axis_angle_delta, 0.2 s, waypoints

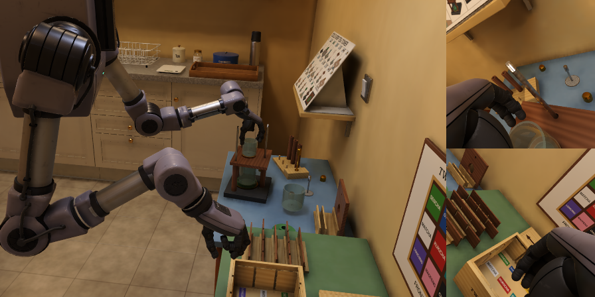R 346 -286 251, 2 -5 -100, 100 2 2, 24, tips 15 27 125, 22 66 125, 5 66 125, -11 40 66, -27 38 60. L 587 398 222, -3 -2 -100, -91 -41 4, 67, tips 15 -5 124, 24 -87 125, 5 -87 125, -11 -40 64, -27 -37 58. Base. Camera 192 -938 792, 19 90 -40, 98 -19 5

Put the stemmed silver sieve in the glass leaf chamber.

right position: 0.0 0.0 0.0; rotation: 0.92 0.24 -0.32 0.2; gripper: 2.3; thumb: 0.0 0.0 0.0; index: 0.0 0.0 0.0; middle: 0.0 0.1 0.0; ring: 0.0 0.0 0.0; little: 0.0 0.0 0.0
left position: -0.5 0.5 6.7; gripper: 5.9; thumb: 0.0 -0.6 0.0; index: -0.1 0.5 0.0; middle: 0.0 0.5 0.0; ring: 0.0 0.0 0.2; little: 0.0 0.0 0.1
base: 0.0 0.0 0.0
